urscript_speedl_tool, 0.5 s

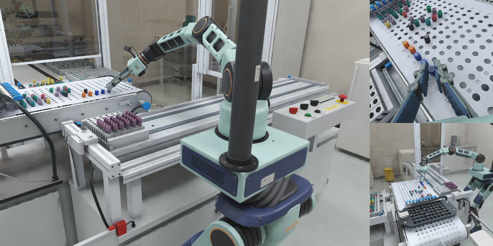R -333 374 1373, -78 61 -12, -16 -1 99, 14. Base. Camera 472, 1 37 93, 100 -2 0

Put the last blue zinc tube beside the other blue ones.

speedl(in_tool([-0.008, 0.000, 0.006, 0.00, 0.00, 0.00]), a=5)
rq_move(208)
set_base([0.000, 0.000, 0.000])
